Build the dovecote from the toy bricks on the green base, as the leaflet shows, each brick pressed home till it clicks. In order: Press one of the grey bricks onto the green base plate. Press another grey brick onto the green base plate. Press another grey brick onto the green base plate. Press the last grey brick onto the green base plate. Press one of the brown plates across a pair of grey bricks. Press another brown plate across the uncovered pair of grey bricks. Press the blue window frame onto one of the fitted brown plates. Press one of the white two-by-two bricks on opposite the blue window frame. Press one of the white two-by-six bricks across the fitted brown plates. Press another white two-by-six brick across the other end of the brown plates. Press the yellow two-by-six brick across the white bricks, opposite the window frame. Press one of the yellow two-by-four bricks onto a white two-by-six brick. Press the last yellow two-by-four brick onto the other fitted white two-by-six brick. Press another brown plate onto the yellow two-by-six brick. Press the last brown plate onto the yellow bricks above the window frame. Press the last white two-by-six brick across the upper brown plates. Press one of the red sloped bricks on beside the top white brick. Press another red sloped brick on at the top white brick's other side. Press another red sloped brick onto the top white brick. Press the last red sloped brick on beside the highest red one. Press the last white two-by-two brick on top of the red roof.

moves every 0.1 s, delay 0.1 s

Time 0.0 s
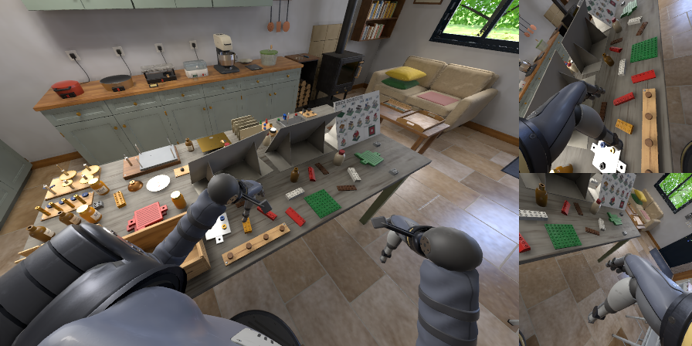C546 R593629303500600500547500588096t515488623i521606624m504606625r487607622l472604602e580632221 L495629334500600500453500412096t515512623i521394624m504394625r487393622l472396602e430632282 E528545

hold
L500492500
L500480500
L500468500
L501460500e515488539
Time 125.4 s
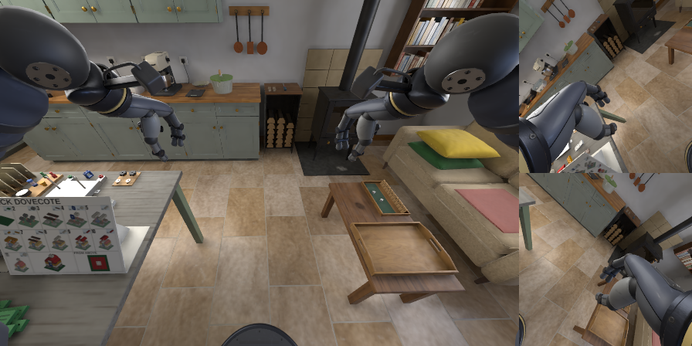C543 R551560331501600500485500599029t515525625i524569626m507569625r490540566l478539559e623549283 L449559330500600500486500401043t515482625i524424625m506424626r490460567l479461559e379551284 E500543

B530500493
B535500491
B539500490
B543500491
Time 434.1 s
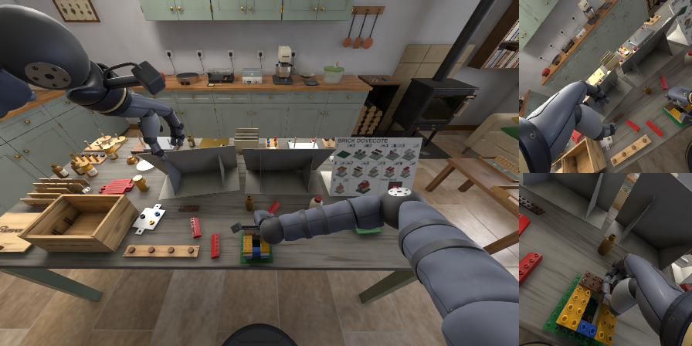C544 R497661336484599501495498600000t518541605i520551606m506544568r490540560l479539554e581584307 L449559330500600500486500401043t515482624i523424625m506424625r490460566l479460559e376534272 E500543

Rm500500497l500501498
Rt503518488
Rm500501498r500501499l500501499
Rt503518489l500501499
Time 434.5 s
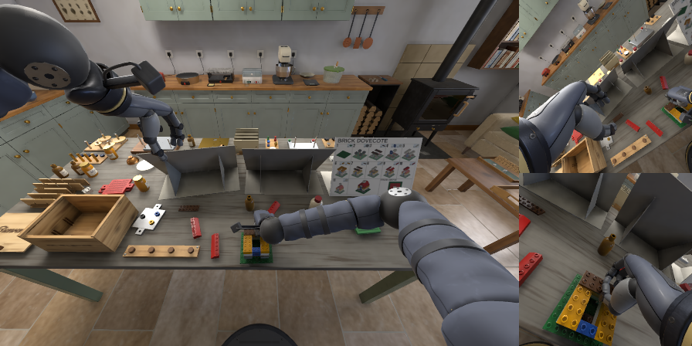C544 R497661336484599501495498600000t518540606i519550607m506544563r490541557l478541551e581584307 L449559330500600500486500401043t515482624i523424625m506424625r490460566l479460559e376533272 E500543

Rt502516490i503486490r500501499 Lt500502501i500497501m500502500
Rr499501499 Lt500509501i498489502m499515492
Ri503486490 Lt500520501i495479501m499525477
Rr500501499 Lt500524499i494479499m500528460
Lt500521498i494482497m501515462
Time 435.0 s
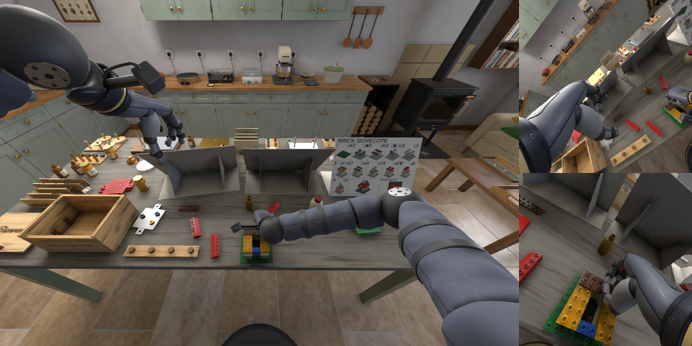C544 R497661336484599501495498600000t518541606i520550607m506545563r490542556l478542551e581584307 L449559330500600500486500401055t515496626i520408627m505445609r490460566l479460559e376533272 E500543

Rr500501500 Lm501506475
Rt502515490i503487490
Lm500501496
Rt502514490i503487491 Lt500496501i499501500
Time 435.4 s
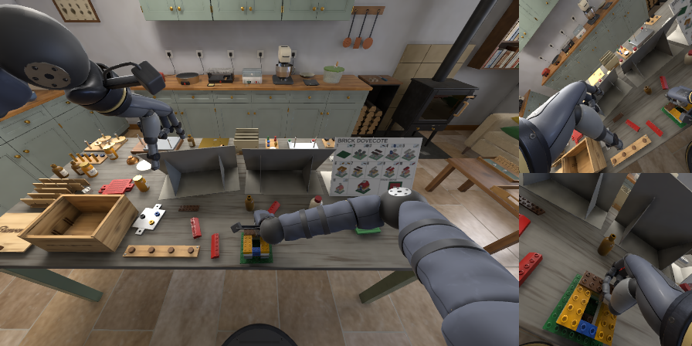C544 R497661336484599501495498600000t518541606i519550607m506545563r490543556l478542551e581584307 L449559330500600500486500401071t515512623i516395624m506456576r490460566l479460559e376533272 E500543

R500499500t502514491i503488491 L496511506t500486501i499509501
R500496500t502515490i503487490 L489526514500499500500t500485500i500513502
R502484500t501510493i502492493m500500501r500499501l500500501 L483540522500498500500t500488497i500515496
R505471500500500499500t499497500i499507499m500500504r500500503l501499503 L479548526500498500500t500490491i500513491
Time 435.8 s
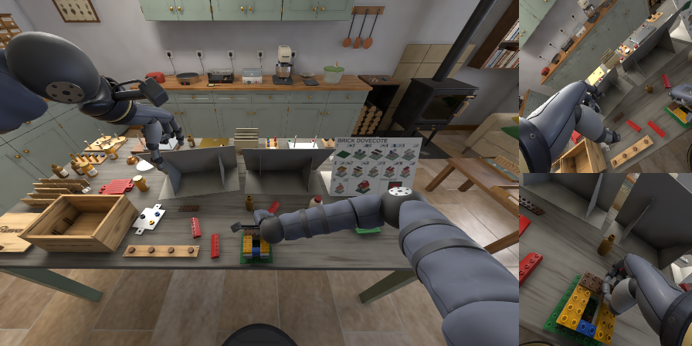C544 R498658336484599501495498600000t518541606i519550607m507545563r490543556l478542551e582583307 L445569335500600500488500401049t515496623i515409625m506456575r490460566l479460559e374539271 E500543

R511458499500499498500t498483502i497519501m500500506r500498508l501498507e515472503 L478552527500498500500t501488484i501513483
R519449498500498498500t498478501i497523501m500499509r500498505l500498505e522463501 L478553527501497500500t501491486i501510487
R526444497500498498500t499482501i498518501r500499503e529460496 L479554527501497500500t499496498i500502500m500500499
R530444496500499498500t500490501i499509500m500499505r500500502l500500502e531461491 L479554527t499500499i499499499
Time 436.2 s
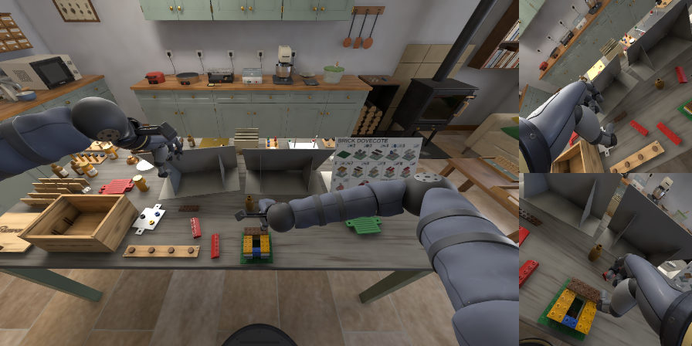C544 R505638335487599501493498600022t516521607i517573607m507544572r490541563l478539557e592569307 L436592347500600499491499400030t516485609i516423610m506456574r490460566l479460559e372548271 E500543

R531443497499499497500t500496500r500500502e532461487 L479554527501498500500t500498499i500501498
R531443497499498497500r500500502 L479555526501497500500t501489495i502511493m500500498r500500498l500500499
R531443497500498497500t500500499r500500502l501500501e532462479 L480556525t502482495i503517494m500500497r500500497l500500497
R532445496500498497500e529463476 L481556525501498500500t500501498i500499499m500500501r500500501l500501501e505518512
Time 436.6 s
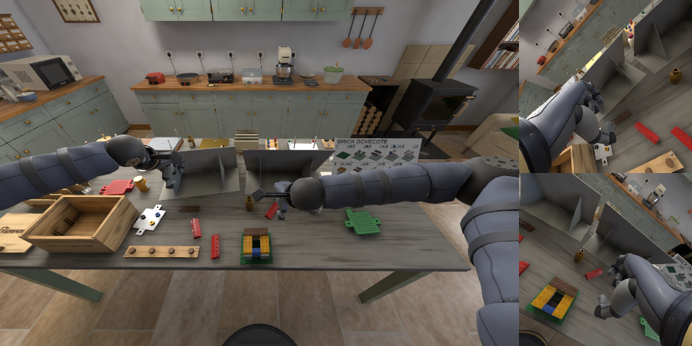C544 R519614334491600501491498600027t516518607i516576607m507543574r490541565l478539559e605553300 L427615358500600499494499400016t516475607i517432606m506456572r490460564l479460558e373556273 E500543

R533444496499498497500r500499501 L481555525501497500500l500500502e508516513
R533443497499498497500 L482555524501497500500m500500502r500500502l500500502e511518516
R534444497499498497500 L483559522e513523517
R534444497499499497500 L484559521501498500500e516524519
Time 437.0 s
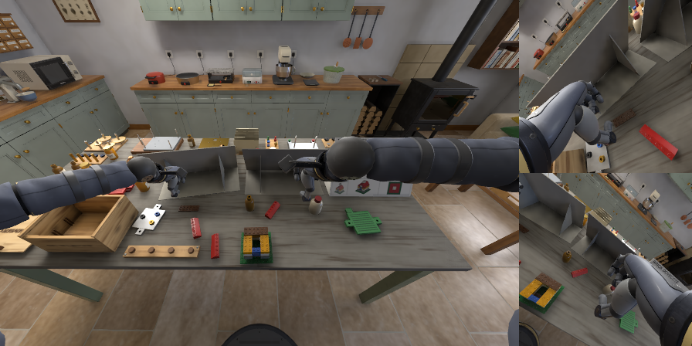C544 R533590332495600501489499599026t516518607i516576607m507543574r490540566l479539559e617541287 L419639368500600499497499400027t516482606i516424607m506456574r490460566l478461559e377563280 E500543

R533444497499499497500 L487558518501497500500e517525517
R533445497500498497500 L490555515501497500500e518526515
R531450497500498498500 L493547509e516525512
R527457497499499498500 L497537505e513521507
